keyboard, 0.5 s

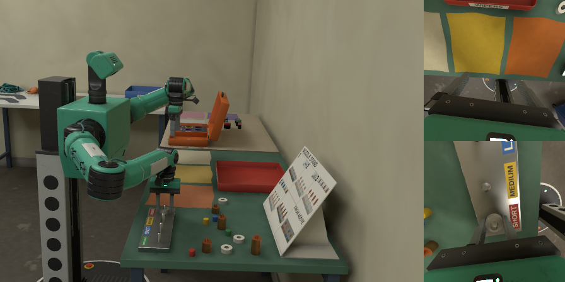R -145 681 1505, 0 100 0, -100 0 -2, 36. L -146 474 1919, 0 100 0, -10 0 -100, 110. Base. Camera 713, 1 26 97, 100 -5 0

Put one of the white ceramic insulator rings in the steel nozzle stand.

R> f7 s1 x36
